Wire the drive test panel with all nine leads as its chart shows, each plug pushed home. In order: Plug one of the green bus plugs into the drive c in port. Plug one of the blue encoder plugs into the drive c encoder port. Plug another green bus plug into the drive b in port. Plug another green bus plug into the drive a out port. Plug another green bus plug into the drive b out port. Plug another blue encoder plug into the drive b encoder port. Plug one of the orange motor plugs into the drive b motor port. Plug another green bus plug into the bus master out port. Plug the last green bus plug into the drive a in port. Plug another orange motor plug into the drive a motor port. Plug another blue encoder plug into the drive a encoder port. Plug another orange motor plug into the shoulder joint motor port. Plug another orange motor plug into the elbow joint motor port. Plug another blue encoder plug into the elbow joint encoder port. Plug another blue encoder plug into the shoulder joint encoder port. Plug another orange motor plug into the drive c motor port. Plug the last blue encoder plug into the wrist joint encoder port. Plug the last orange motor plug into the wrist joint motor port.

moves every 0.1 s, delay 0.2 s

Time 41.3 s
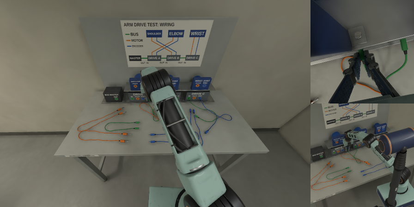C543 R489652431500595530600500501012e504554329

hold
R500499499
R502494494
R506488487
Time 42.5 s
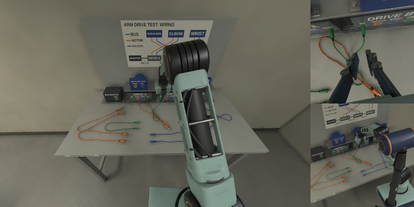C543 R517638411495596529598500518022e520529315

R562497480498485500500
R562500480498485500500
R562503481499485500500
R560506482500486500500e534502497
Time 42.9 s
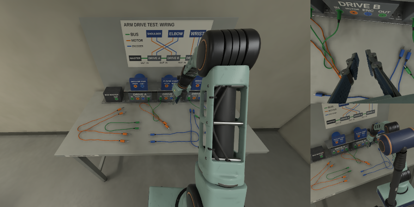C543 R544636401489596526592499540022e538522310

R561511483500487500500e533507500
R558516484500488500500
R551524487500491500500
R541530489500494500500
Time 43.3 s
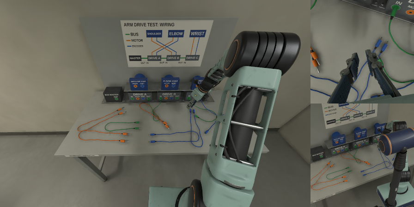C543 R570639393484596523582500558022e554523309

R524527494500497500500
R511520497
R503511499
hold
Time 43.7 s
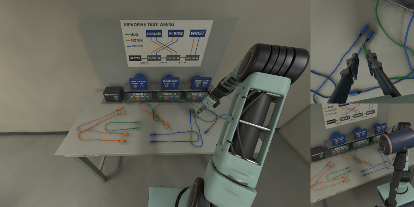C543 R585651390481596522577500564022e567530311

hold
hold
R501501499500498501500
R503502498501497501500
R505502498502497502500
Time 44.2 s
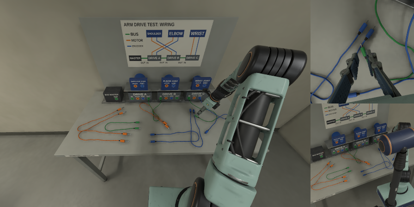C543 R586652389482596522577500564022e568531312

R505502498502496502500
R505502498502496502500
R504502498502496502500
R505502498502497502500
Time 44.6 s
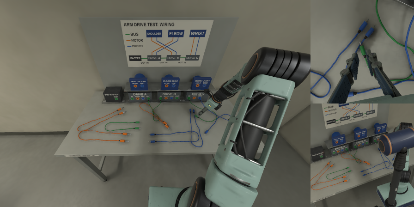C543 R588653389478595523573500568022e572532311

R505502498502497502500
R504502498502497502500
R502504499501498501500
R501505500
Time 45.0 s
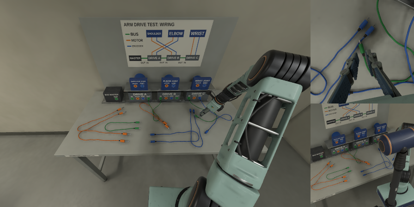C543 R589654388474593525569500572022e576533310

R500506500
R500506500
R500506500
R500505500
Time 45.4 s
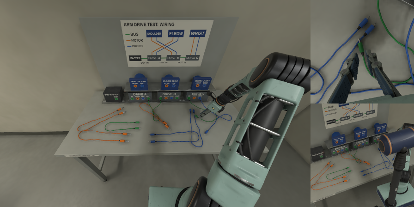C543 R590656387473593525568500573022e578535310

R500505500
R500506500
R500506500
R500505500
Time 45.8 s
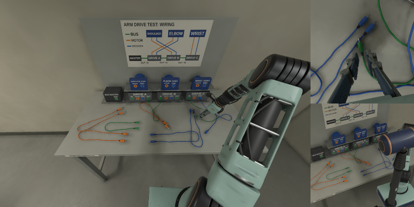C543 R590659387473593525568500573022e579536311

R500505500
R500506500
R500505500
R500500500
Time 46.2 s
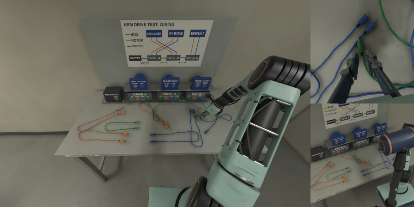C543 R590661387473593525568500573022e579537312

hold
hold
hold
hold
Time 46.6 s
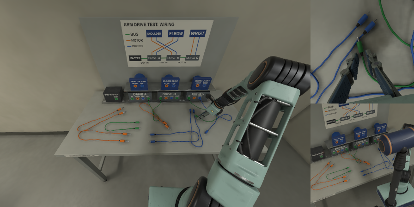C543 R590661387473593525568500573022e580538312

hold
R497500503500500500497
R494499506
R491500508
R490500509
R493500506
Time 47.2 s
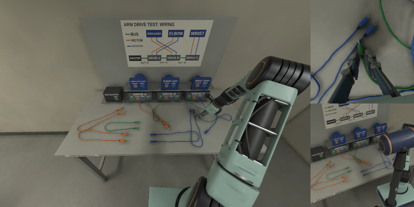C543 R588661389473593525568500573019e579538312

hold
hold
hold
R501500500499500499500
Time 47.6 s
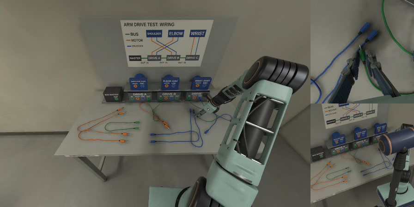C543 R586661391473593525568500573019e577538314

R502500499499500498481
R501501499
R501502499
hold
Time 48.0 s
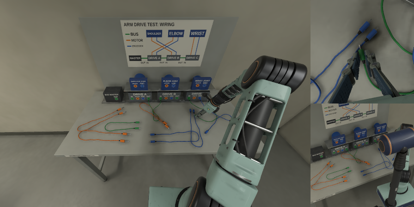C543 R586661391475594524568500573013e577538314

hold
R506500494
R510495490
R508479493
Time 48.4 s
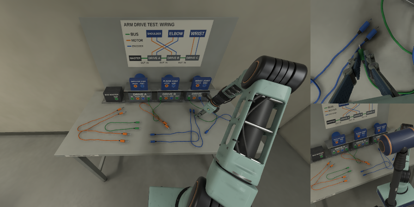C543 R587661391475594524568499573012e577538314

R500463499499501500500
R487458509498506500500
R473463519497513499500
R464475526496519499500
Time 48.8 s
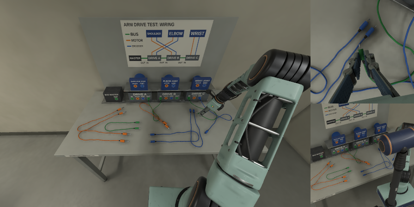C543 R588650389475594524570500572012e575533310

R459486529496522499500
R459495530497524498500
R460500531498525498500
R461505532498525499500
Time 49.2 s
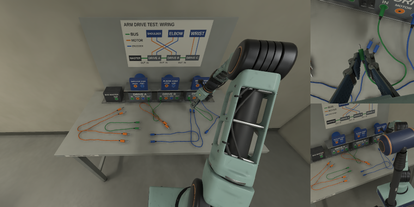C543 R572641400484596525587502548012e560528312

R463510534499525499500
R469519534500522499500
R477524532501517499500
R489522523501509499500
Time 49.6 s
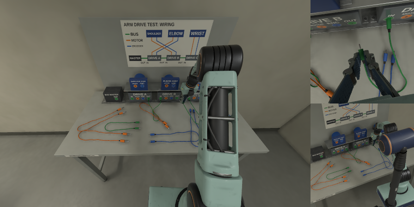C543 R556644414495597525599502513012e543532321

R497516514501503500500
R500508506
hold
hold
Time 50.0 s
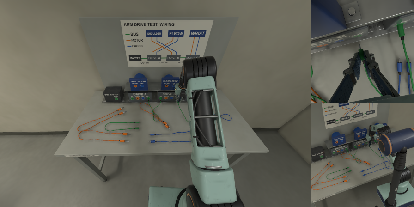C543 R551652423499597526600500501012e536543329

hold
R501498503
R500497507500501500500
R500498509
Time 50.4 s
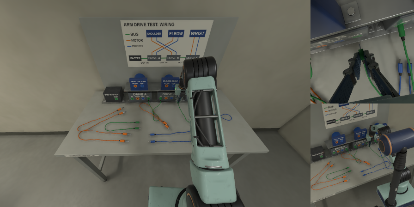C543 R551652424499597526600501501012e536543330

R499500509
R500500507
R500500506
R500500506
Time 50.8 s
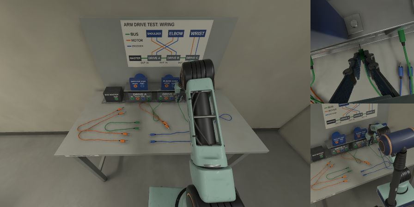C543 R551652427499597526600501500012e536545331

R500500506
R500500504501500499500
hold
hold
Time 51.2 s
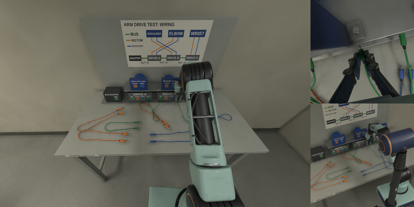C543 R551652429499597525600501500012e536548333

R501499505
R501499508
R501499509
R501500508
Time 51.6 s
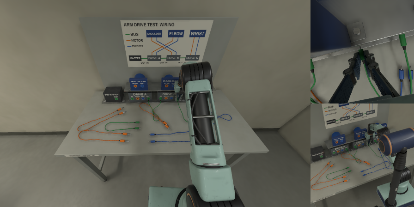C543 R551652430500597525600500501012e536548333

R500500509
R500500510
R500500511
R500500509
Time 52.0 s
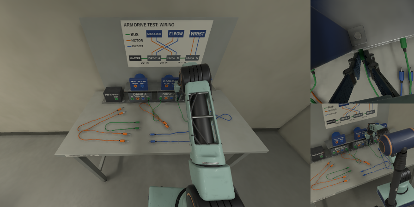C543 R551652431500597525600500501012e536550335

hold
hold
R501499504
R501499500
hold
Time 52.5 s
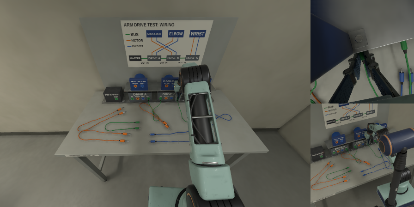C543 R551652432500597525600500501012e536551335

R500499500
hold
hold
R501499500500500500510
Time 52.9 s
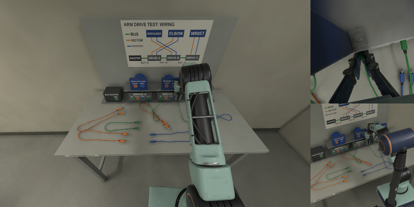C543 R551652431500597526600500501012e536550334

hold
hold
hold
R499498497
R500492492
